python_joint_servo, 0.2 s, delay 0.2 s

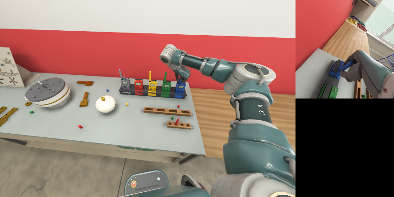R joints 90 42 -94 81 62 -113 145, 601 -310 953, 15 -6 -99, -31 -95 1, 1, tips 15 34 124, 17 57 125, 7 44 63, -10 42 56, -22 41 51. Torso joints 664. Base. Head -9 50. Camera 131 -16 1380, 63 -10 -77, -16 -99 0
arm.servo_j([1.577, 0.734, -1.639, 1.419, 1.084, -1.971, 2.538])
arm.gripper.move(0.001)
arm.move_thumb(0.015, 0.034, 0.124)
arm.move_index(0.017, 0.057, 0.125)
arm.move_middle(0.007, 0.044, 0.063)
arm.move_ring(-0.010, 0.042, 0.056)
arm.move_little(-0.022, 0.041, 0.051)
torso.move(0.664)
base.move(0.000, 0.000, 0.000)
head.move(-0.161, 0.874)

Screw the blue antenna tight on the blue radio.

arm.servo_j([1.581, 0.762, -1.647, 1.467, 1.057, -1.933, 2.468])
arm.gripper.move(0.000)
arm.move_thumb(0.016, 0.037, 0.123)
arm.move_index(0.017, 0.054, 0.124)
arm.move_middle(0.007, 0.045, 0.063)
arm.move_little(-0.021, 0.041, 0.052)
